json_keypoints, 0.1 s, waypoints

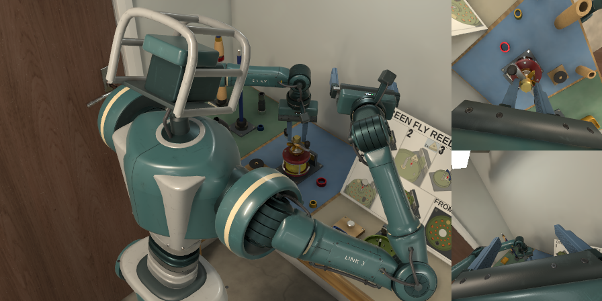R 410 -154 555, 72 69 -7, 68 -72 -14, 110. L 539 148 138, -2 0 -100, -67 74 1, 31. Base. Camera -534 -838 1336, 48 59 -65, 75 -66 -4
{"right": {"points": [323.2, -237.3, 563.6, 365.5, -107.6, 564.2, 453.7, -201.4, 546.2]}, "left": {"points": [540.7, 148.3, 258.2, 521.9, 167.1, 138.5, 555.7, 129.5, 138.0]}, "base": [0.0, 0.0, 0.000]}

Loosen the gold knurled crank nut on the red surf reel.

{"right": {"points": [323.4, -237.3, 564.3, 365.7, -107.6, 564.9, 453.9, -201.3, 546.9]}, "left": {"points": [539.6, 147.5, 257.9, 537.2, 172.8, 138.0, 539.5, 122.3, 137.9]}, "base": [0.2, 0.3, 0.000]}
